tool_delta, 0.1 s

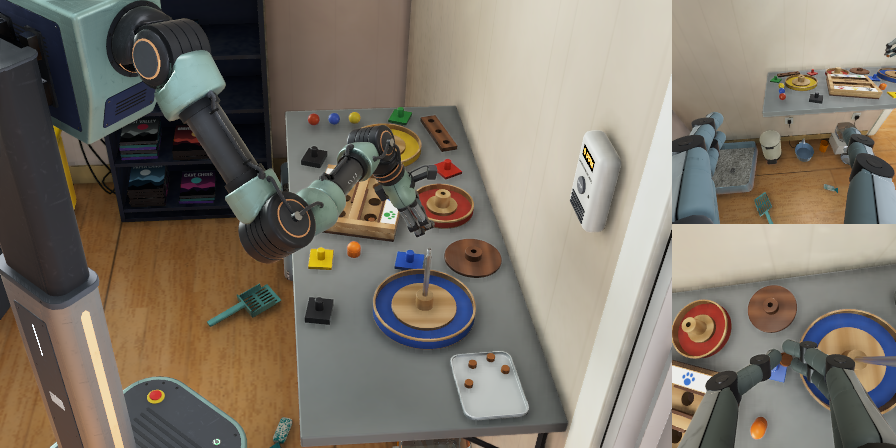R 182 1070 1331, 49 87 10, 6 9 -99, 5, tips 0 -11 145, 12 7 146, -12 15 147. L -423 1015 1900, 94 34 2, -1 8 -100, 126, tips 0 75 145, 12 -74 147, -12 -74 147. Base. Camera 1213, 0 63 78, 100 0 0

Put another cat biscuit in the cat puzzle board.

R484496504506500500495t500502499i500501500m500496499 L500500500 B500500500
